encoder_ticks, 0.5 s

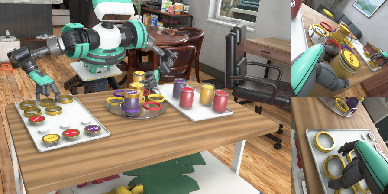R joints 142 128 -107 118 102 -81 -41, 354 -477 31, 1 1 -100, 83 56 1, 79, tips 15 0 124, 24 94 126, 6 93 125, -10 40 66, -21 39 60. L joints 32 57 -35 129 105 -28 30, 419 2 53, -33 -91 -25, -94 35 -1, 59, tips 15 -10 124, 21 -85 125, 4 -85 125, -13 -85 121, -27 -81 109. Torso joints 119. Base. Camera 1612 -965 580, -71 60 -37, 63 77 6
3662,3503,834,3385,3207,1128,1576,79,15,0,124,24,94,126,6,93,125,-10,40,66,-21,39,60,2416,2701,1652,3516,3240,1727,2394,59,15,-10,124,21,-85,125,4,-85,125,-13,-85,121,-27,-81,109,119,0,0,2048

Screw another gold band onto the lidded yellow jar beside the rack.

3658,3510,817,3385,3199,1144,1564,78,15,2,124,24,94,126,6,92,125,-10,40,65,-21,39,60,2414,2701,1653,3516,3243,1728,2394,45,17,-51,113,21,-62,122,4,-71,123,-12,-78,121,-29,-81,109,119,0,0,2048
